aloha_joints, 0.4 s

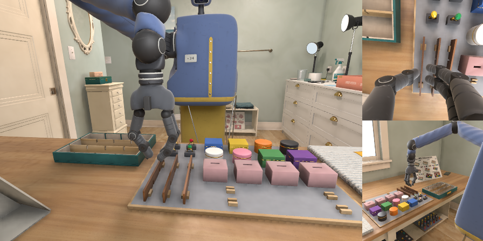R joints 111 23 -120 101 -65 15 74, 777 -84 847, 0 0 -100, -3 100 0, 14, tips 0 -19 177, 15 17 178, -15 17 178. Torso joints 586. Base. Camera 1246 64 1059, -95 -16 -26, -15 99 -2
[1.946, 0.410, -2.102, 1.759, -1.138, 0.261, 1.291, 0.09, 0.000, -0.019, 0.177, 0.015, 0.017, 0.178, -0.015, 0.017, 0.178, 0.586, 0.000, 0.000, 0.000]

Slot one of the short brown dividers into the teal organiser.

[1.919, 0.400, -2.122, 1.736, -1.114, 0.243, 1.279, 0.09, 0.000, -0.019, 0.177, 0.015, 0.017, 0.178, -0.015, 0.017, 0.178, 0.586, 0.000, 0.000, 0.000]
